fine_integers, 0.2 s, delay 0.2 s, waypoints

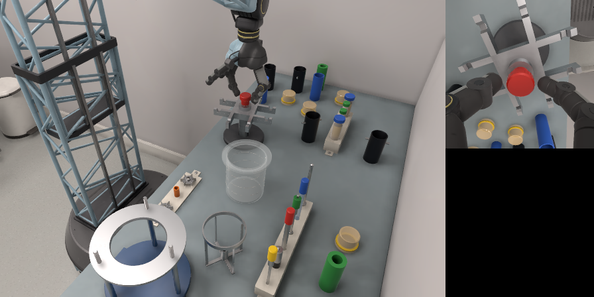R 500 158 178, 0 0 -100, -99 14 0, 45, tips 0 -35 176, 30 123 158, 0 33 178, -30 123 159. Base. Camera 917 -676 746, -39 65 -65, 86 51 0
49952,15810,17754,-20557,23735,-46,4459,0,-3451,17606,3034,12312,15815,0,3338,17812,-3034,12276,15858,0,0,0

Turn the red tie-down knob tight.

49922,15877,17805,-23160,21190,-42,4538,0,-3462,17568,3034,12383,15740,0,3337,17806,-3034,12460,15744,-18,0,2
